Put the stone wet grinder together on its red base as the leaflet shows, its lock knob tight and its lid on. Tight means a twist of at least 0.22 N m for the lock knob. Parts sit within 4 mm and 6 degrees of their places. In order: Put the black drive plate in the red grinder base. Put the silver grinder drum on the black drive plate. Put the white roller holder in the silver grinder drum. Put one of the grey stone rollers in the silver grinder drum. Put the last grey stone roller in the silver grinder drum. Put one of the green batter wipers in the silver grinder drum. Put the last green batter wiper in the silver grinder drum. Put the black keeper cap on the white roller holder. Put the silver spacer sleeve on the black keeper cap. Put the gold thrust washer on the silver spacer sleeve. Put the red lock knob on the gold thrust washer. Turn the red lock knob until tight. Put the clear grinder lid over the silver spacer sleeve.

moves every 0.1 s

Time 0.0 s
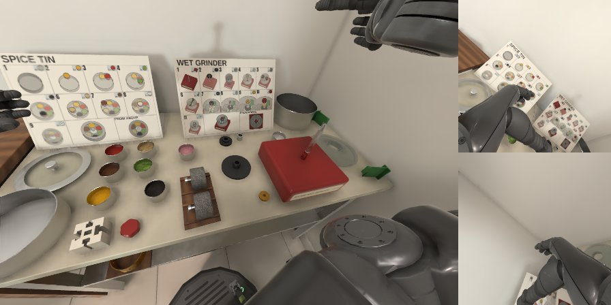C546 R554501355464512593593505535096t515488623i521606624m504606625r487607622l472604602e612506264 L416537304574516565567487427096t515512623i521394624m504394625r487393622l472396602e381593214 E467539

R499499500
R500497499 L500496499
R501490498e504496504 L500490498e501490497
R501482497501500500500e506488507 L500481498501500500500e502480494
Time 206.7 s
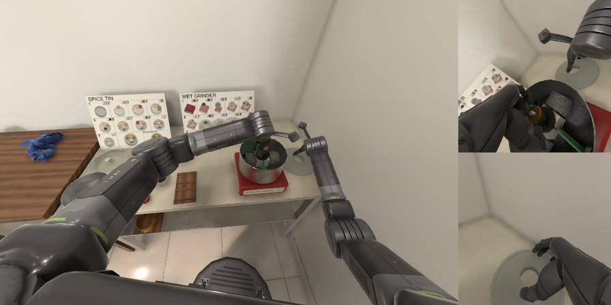C547 R591643389481589542592501540076t515501625i524592626m506592626r490540566l478539560e576613280 L532615365501600501464501407030t516484607i516422608m506456574r490459565l479461558e446578321 E507547

L498482499r500501501
L489477496501498499500
L471483491500494500500
L454494487500490500500
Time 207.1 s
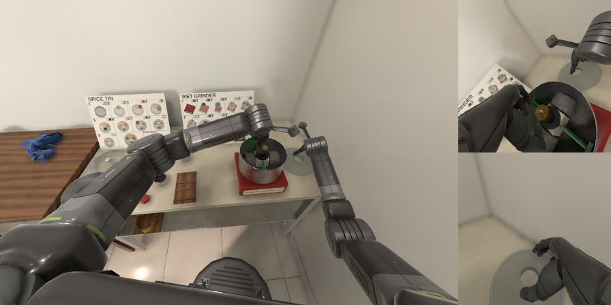C547 R591643389481589542592501540076t515501625i524592626m506592626r490540566l478539560e575613280 L527609364501600502467502406030t516484607i516422608m506456574r490460566l478461559e442577322 E507547

L444503485500487500500e456507495
L440509485500486500500e453508492
L440511484499486500500
L441512484499487501500
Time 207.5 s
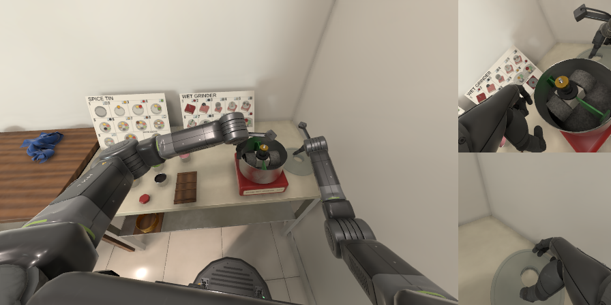C547 R591643389481589542592501540076t515501625i524592626m506592626r490540566l478539560e576613280 L506612359501600502484502401030t516484607i516422608m506456574r490460566l478461559e424580319 E507547

L441511484499487501500
L440511483499486501500
L440511483499486500500e454503477
L441511484499487500500e454500475
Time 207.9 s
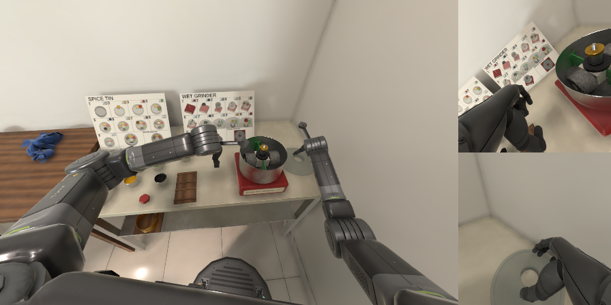C547 R591643389481589542592501540076t515501625i524592626m506592626r490540566l478539560e576613280 L482616353501600502503502400030t516484607i516422608m506456574r490460566l478461559e406583311 E507547

L441512484499487500500e456498472
L442514484499486501500e458498470
L443515484499486501500
L443517485499486501500
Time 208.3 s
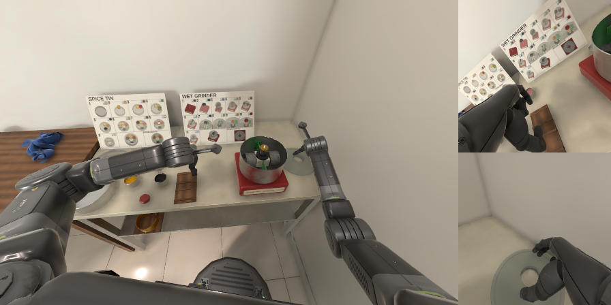C547 R592643389481589542592500540076t515501625i524592626m506592626r490540566l478539560e576613280 L460622347500600501521501402030t516484607i516422608m506456574r490460566l478461559e389582299 E507547

L444519485500486500500
L445521485500487500500
L446523485500487500500
L447525485500486501500
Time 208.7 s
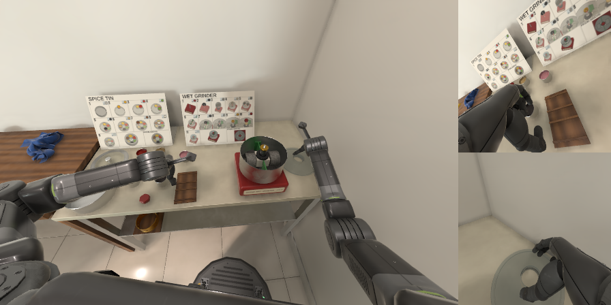C547 R592643389481589542592500540076t515501625i524592626m506592626r490540566l478539560e576613280 L437630342500600501539501408030t516484607i516422608m506456574r490460566l478461559e375579284 E507547

L448527485499486500500
L449530486499486500500
L450532486500486500500
L454532487500487501500
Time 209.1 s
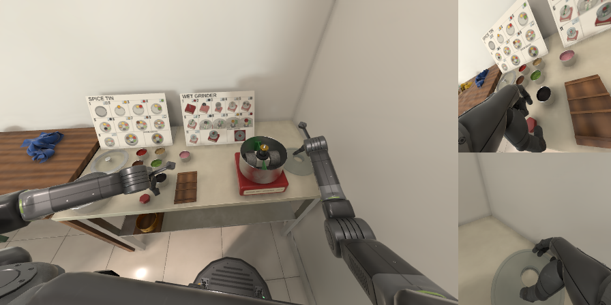C547 R592643389481589542592500540076t515501625i524592626m506592626r490540566l478539560e576613280 L417642336501600500556500417030t516484607i516422608m506456574r490460566l478461559e367573272 E507547

L458530488500488501500
L466525490500490500500
L475518492500493500500
L485510495500496500500
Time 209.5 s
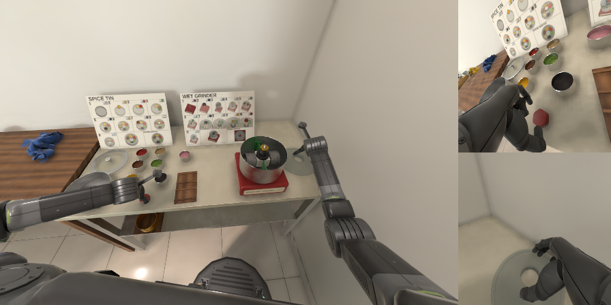C547 R592643389481589542592500540076t515501625i524592626m506592626r490540566l478539560e576613280 L403653333500600500567500425030t516484607i516422608m506456574r490460566l478461559e365570267 E507547

L494504497
hold
hold
hold
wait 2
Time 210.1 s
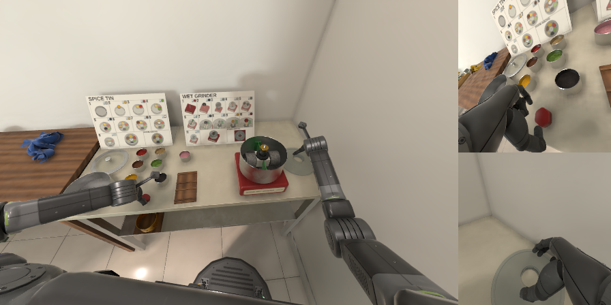C547 R592643389482589542592500540076t515501625i524592626m506592626r490540566l478539560e576613280 L401654332500600500568500426030t516484607i516422608m506456574r490460566l478461559e365570267 E507547

Le500498502
L502498500
L503498500
hold
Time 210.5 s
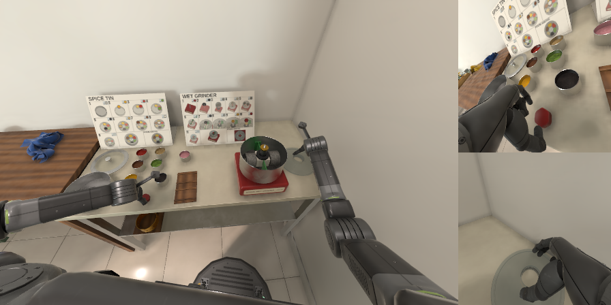C547 R592643389482589542592500540076t515501625i524592626m506592626r490540566l478539560e576613280 L401654332500600500568500426030t516484607i516422608m506456574r490460566l478461559e365570267 E507547

hold
hold
L500510499
L500521499
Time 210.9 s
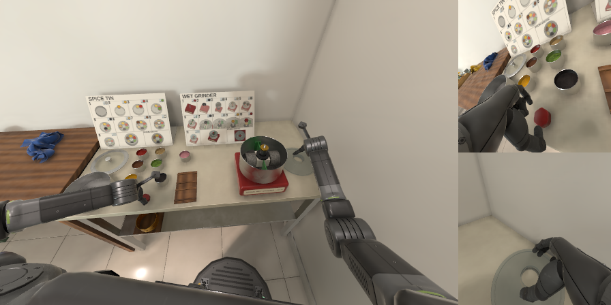C547 R592643389482589542592500540076t515501625i524592626m506592626r490540566l478539560e576613280 L401655332500600500568500426030t516484607i516422608m506456574r490460566l478461559e365570268 E507547

L500525499
L501520499
L501511499
L501503499
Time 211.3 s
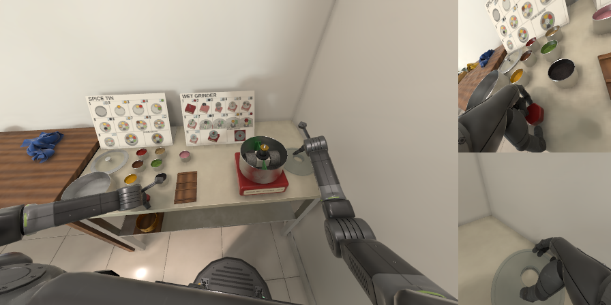C547 R592643389482589542592500540076t515501625i524592626m506592626r490540566l478539560e576613280 L401664332500600500568500426030t516484607i516422608m506456574r490460566l478461559e367575269 E507547

hold
hold
Lt500496499i500505500
hold
Li500505500
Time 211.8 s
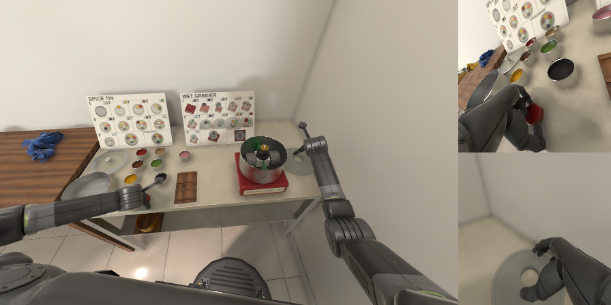C547 R592643389482589542592500540076t515501625i524592626m506592626r490540566l478539560e576613280 L401664332500600500568500426026t516482607i516426608m506456574r490460566l478461559e367575269 E507547

Li500501500
Lt501497499i501504498m500500499r500500499
Lt501493499i501507497m500500497r500500497l501499498
Lt501491498i502510496
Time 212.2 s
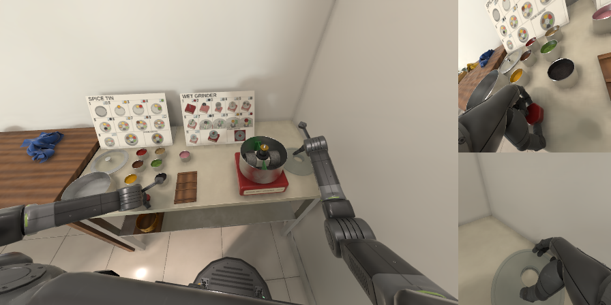C547 R592643389482589542592500540076t515501625i524592626m506592626r490540566l478539560e576613280 L401664332500600500568500426024t516481606i517427607m506456574r490460566l478461559e367575269 E507547

Li501509497m500500497r500500497l501499497
L501493499t500490498i501509498m500500497r500500497
L502482499m500500497l500500498
L507468501500501500500t500492498i501508498m500500497r500500497l500500498
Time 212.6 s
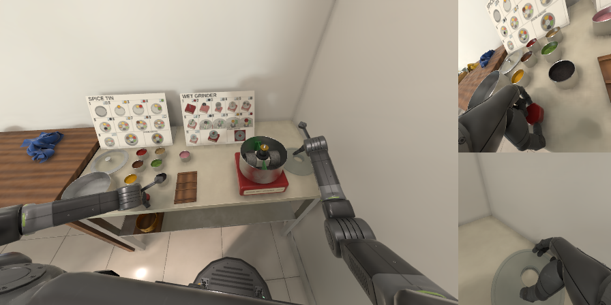C547 R592643389482589542592500540076t515501625i524592626m506592626r490540566l478539560e576613280 L401663332500600500568500426023t516480606i517427607m506456569r490460562l479460556e366574268 E507547

L516458503500504501500t501495499i501505499m500500497l500500498
L526453506500507501500t501497499i501504499m500500497r500499497l500499498
L532451507500508500500t501496499m500500497l500499498
L535450508500509500500t500495498i501506498m500500497r500499498l500499498e503495512
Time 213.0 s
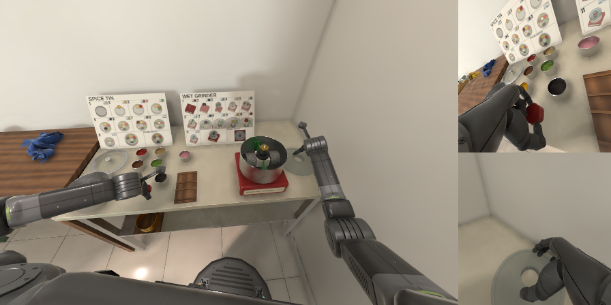C547 R592643389482589542592500540076t515501625i524592626m506592626r490540566l478539560e576613280 L410644334500600500562500421023t517480607i517427608m506456565r490459558l478459553e366570269 E507547

L536451508500509500500t500494499i501507498m500499498r500499498l500499498e505498516
L538452509500510500500t500493498i501508497e509502521
L541456510500510500500t500492498i501509497r499499499
L546459511500510500500t500491498i501510497r499499499
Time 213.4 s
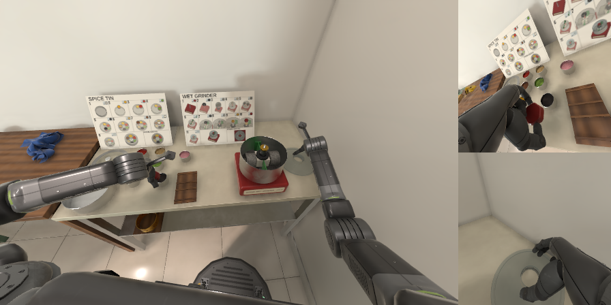C547 R592643389482589542592500540076t515501625i524592626m506592626r490540566l478539560e576613280 L424626338500600500551500414023t517480606i517427607m506455563r490458556l478458551e369571277 E507547

L549465511500510500500t500494498i501507498m500500499
L552470512500511500500t500497499i501504499r500499499
L554475513500511500500r500499500e535511544
L556480513500510500500m500500501e539508544
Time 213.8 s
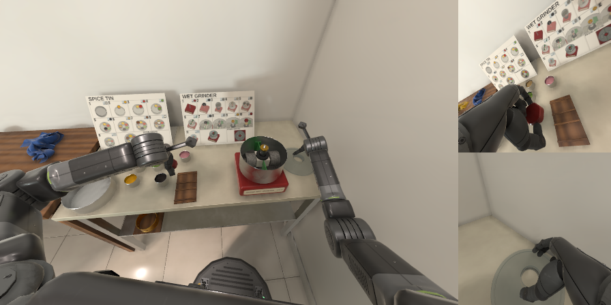C547 R592643389482589542592500540076t515501625i524592626m506592626r490540566l478539560e576613280 L444614343500600500538500408024t516480606i517427608m506455562r490457556l478458551e380576293 E507547

L557484513500510500500
L558487513500510500500
L558490514500510500500
L558493513500509500500
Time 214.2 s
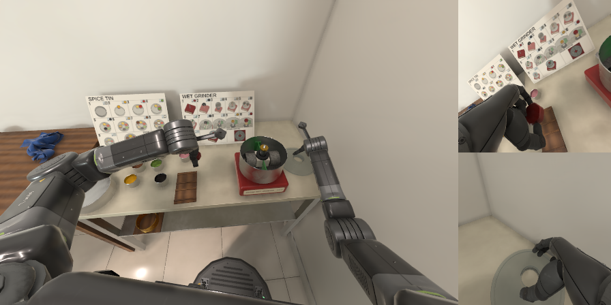C547 R592643389482589542592500540076t515501625i524592626m506592626r490540566l478539560e576613280 L464609348500600500527500404024t516480606i517427608m506455563r490457556l478458551e398579308 E507547

L559495513500509499500
L559496514501509499500t500496499e548497523
L558496514501509499500t500495499i501506498
L557496514501510500500t500494499i501507498
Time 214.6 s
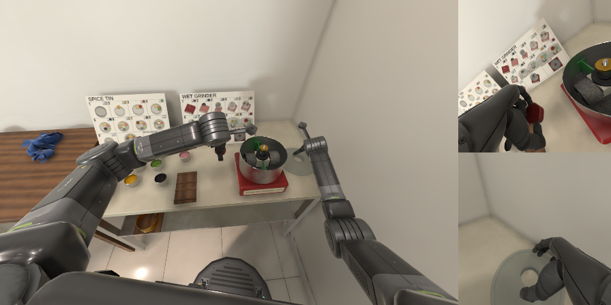C547 R591643389481589542592500540076t515501625i524592626m506592626r490540566l478539560e576613280 L490607355500600500513500401024t516480606i517427608m506455563r490457556l478458551e418579318 E507547

L558496513500510500500t500493498i501508497m500500499
L558496514501509499500t500492498i501509497
L558496514501509499500t500491498i501510497e548491508
L555496514501509499500e547488506
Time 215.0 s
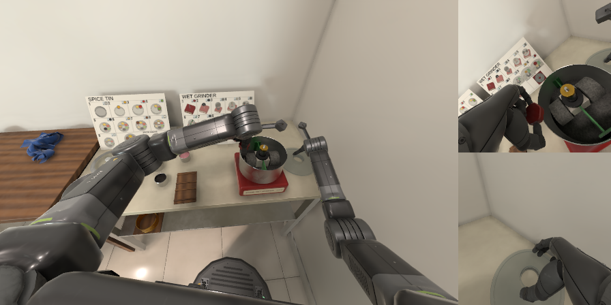C547 R591643389481589542592500540076t515501625i524592626m506592626r490540566l478539560e576613280 L513606360499600500500500400023t516480606i517427607m506455563r490457556l478458551e437576322 E507547

L551496513501509499500
L541498510501507499500
L529501507501505499500
L515503504
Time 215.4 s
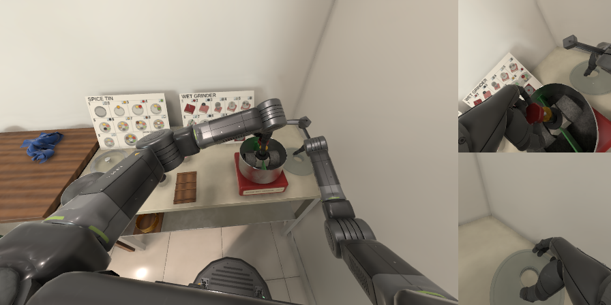C547 R591643389481589542592501540076t515501625i524592626m506592626r490540566l478539560e575613280 L530606364499600500491500400023t516480607i517428607m506455563r490457556l478458551e452573322 E507547

L505502502
Lt501494498i501506498
Lt501497499i501504499
hold
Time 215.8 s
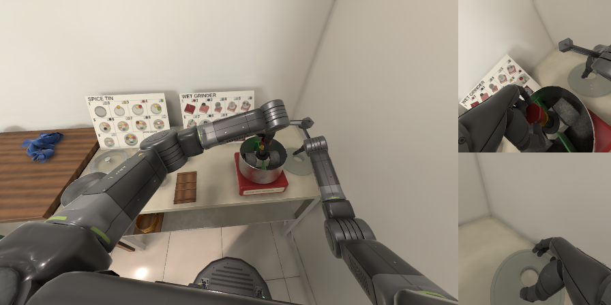C547 R591643389481589542592501540076t515501625i524592626m506592626r490540566l478539560e575613280 L533607365500600500489500401024t516480607i517427607m506455563r490457556l478458551e454573322 E507547

Lm500500501
hold
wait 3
L497498498
L496498498
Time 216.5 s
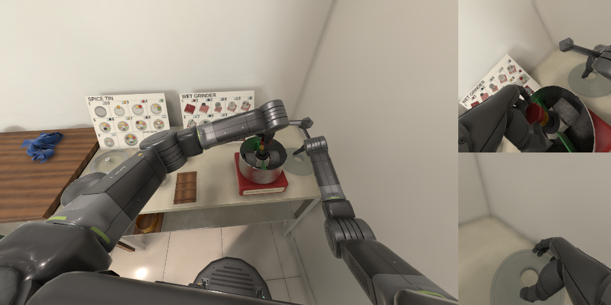C547 R591643389481589542592501540076t515501625i524592626m506592626r490540566l478539560e575613280 L532606365500600500489500401024t517480607i517427608m506455563r490457556l478458551e453573322 E507547

hold
hold
hold
L499500499
L498502499
